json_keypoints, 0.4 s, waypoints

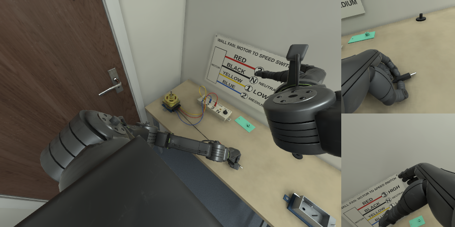R 484 71 471, 63 68 -37, 75 -65 10, 81, tips 13 -10 103, 18 89 104, 3 90 105, -11 90 102, -24 88 86. L 475 -19 -2, 2 -51 -86, -100 -3 0, 5, tips 15 -26 91, 16 -49 92, 6 -36 62, -8 -33 56, -18 -33 50. Camera 105 55 657, 42 45 -79, 72 -69 0
{"right": {"points": [408.0, -10.2, 515.4, 446.1, 103.8, 465.6, 522.0, 38.6, 475.9], "thumb": [12.5, -10.3, 103.3], "index": [17.8, 89.0, 104.3], "middle": [3.3, 89.6, 105.3], "ring": [-10.6, 89.9, 102.2], "little": [-23.6, 87.9, 85.8]}, "left": {"points": [473.2, 42.1, 101.7, 463.0, -18.9, -1.9, 487.5, -18.2, -1.8], "thumb": [15.0, -25.7, 90.5], "index": [15.7, -49.2, 92.0], "middle": [5.7, -36.5, 62.5], "ring": [-8.3, -33.4, 55.7], "little": [-17.7, -33.3, 49.6]}}

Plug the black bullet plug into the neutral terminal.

{"right": {"points": [408.0, -10.3, 515.4, 446.1, 103.6, 465.5, 522.0, 38.4, 475.9]}, "left": {"points": [473.1, 41.9, 100.8, 465.0, -19.0, -2.8, 485.3, -18.4, -2.7], "thumb": [16.0, -40.7, 81.9], "index": [18.5, -33.4, 81.5], "middle": [5.7, -36.5, 59.5], "ring": [-8.3, -33.4, 52.7], "little": [-17.7, -33.3, 47.6]}}
